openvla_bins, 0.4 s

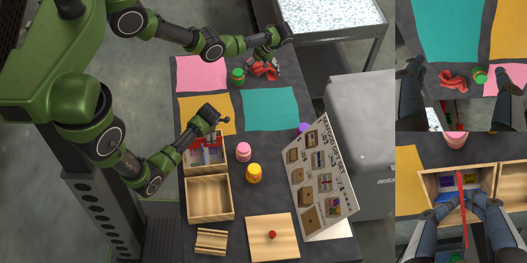R 56 30 1703, 11 64 76, 8 76 -64, 0, tips 0 -8 144, 12 9 146, -12 9 146. L 289 -269 1830, 6 58 81, -100 -2 9, 126, tips 0 75 145, 12 -74 147, -12 -74 147. Base. Camera 1566, -7 -58 -81

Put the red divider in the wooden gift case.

130 131 132 125 127 129 0 128 128 128 128 128 128 128 128 128 128 128 128 128 128 128 255 128 128 128 128 128 128 128 128 128 128 128 128
